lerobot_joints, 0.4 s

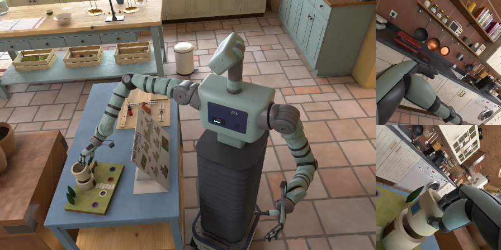R joints 14 95 -53 86 129 15 -31, 434 -620 1002, 39 -9 -92, 89 -23 40, 7, tips 14 29 104, 17 49 105, 4 48 105. L joints -11 26 11 130 52 -38 86, 429 288 1143, 65 -76 -10, -76 -65 -2, 81, tips 13 10 103, 18 -89 104, 3 -89 105. Torso joints 378. Base. Camera 973 353 2134, -62 -39 -68, -48 88 -6
{"right_j1.pos": 13.7, "right_j2.pos": 94.7, "right_j3.pos": -53.0, "right_j4.pos": 86.1, "right_j5.pos": 128.5, "right_j6.pos": 14.7, "right_j7.pos": -31.3, "right_grip.pos": 8, "right_thumb_x.pos": 13.6, "right_thumb_y.pos": 28.8, "right_thumb_z.pos": 104.0, "right_index_x.pos": 17.2, "right_index_y.pos": 48.6, "right_index_z.pos": 104.7, "right_middle_x.pos": 3.8, "right_middle_y.pos": 47.8, "right_middle_z.pos": 105.2, "left_j1.pos": -11.2, "left_j2.pos": 26.0, "left_j3.pos": 11.0, "left_j4.pos": 130.2, "left_j5.pos": 52.1, "left_j6.pos": -37.6, "left_j7.pos": 86.1, "left_grip.pos": 100, "left_thumb_x.pos": 12.7, "left_thumb_y.pos": 10.3, "left_thumb_z.pos": 103.3, "left_index_x.pos": 17.8, "left_index_y.pos": -89.0, "left_index_z.pos": 104.3, "left_middle_x.pos": 3.4, "left_middle_y.pos": -89.5, "left_middle_z.pos": 105.3, "t1.pos": 378.3, "forward.pos": 0.0, "left.pos": 0.0, "turn_left.pos": 0.0}

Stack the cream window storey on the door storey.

{"right_j1.pos": 14.1, "right_j2.pos": 92.9, "right_j3.pos": -54.0, "right_j4.pos": 85.2, "right_j5.pos": 128.8, "right_j6.pos": 15.7, "right_j7.pos": -33.0, "right_grip.pos": 0, "right_thumb_x.pos": 13.6, "right_thumb_y.pos": 36.9, "right_thumb_z.pos": 102.0, "right_index_x.pos": 17.7, "right_index_y.pos": 43.0, "right_index_z.pos": 102.9, "right_middle_x.pos": 3.8, "right_middle_y.pos": 43.8, "right_middle_z.pos": 103.1, "left_j1.pos": -11.2, "left_j2.pos": 26.2, "left_j3.pos": 11.0, "left_j4.pos": 130.1, "left_j5.pos": 52.3, "left_j6.pos": -37.4, "left_j7.pos": 86.0, "left_grip.pos": 100, "left_thumb_x.pos": 12.7, "left_thumb_y.pos": 10.2, "left_thumb_z.pos": 103.3, "left_index_x.pos": 17.8, "left_index_y.pos": -89.0, "left_index_z.pos": 104.3, "left_middle_x.pos": 3.4, "left_middle_y.pos": -89.4, "left_middle_z.pos": 105.3, "t1.pos": 378.4, "forward.pos": 0.1, "left.pos": 0.0, "turn_left.pos": 0.0}
